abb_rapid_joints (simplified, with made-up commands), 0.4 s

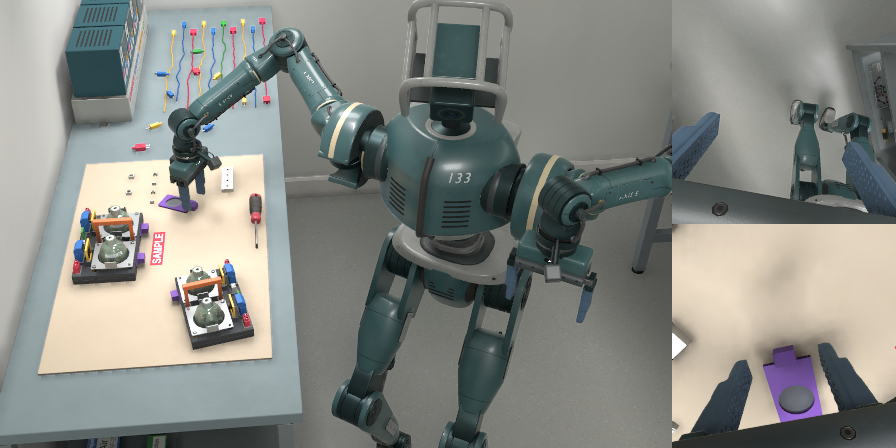R joints 65 133 -93 106 -79 65 -127, 98 -625 42, 0 0 -100, 99 12 0, 60. L joints -13 128 36 104 131 -97 33, 365 316 323, 0 0 -100, 0 -100 0, 110. Torso joints 366. Base. Camera 1486 542 1339, -69 -38 -61, -48 88 -1
T_ROB_R: MoveAbsJ [64.9,132.8,-93.2,105.6,-78.6,64.9,-127.0], v10, fine, tool0;
T_ROB_R: g_MoveTo 60.4;
T_ROB_L: MoveAbsJ [-12.5,128.0,35.8,104.4,130.9,-96.7,33.4], v10, fine, tool0;
T_ROB_L: g_MoveTo 110.0;
Set_torso [366.4];
Set_base [0.0,0.0,0.0];

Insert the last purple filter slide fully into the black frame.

T_ROB_R: MoveAbsJ [65.2,131.4,-96.0,105.0,-79.5,62.2,-126.6], v50, fine, tool0;
T_ROB_R: g_MoveTo 32.3;
Set_base [0.0,-0.1,0.0];
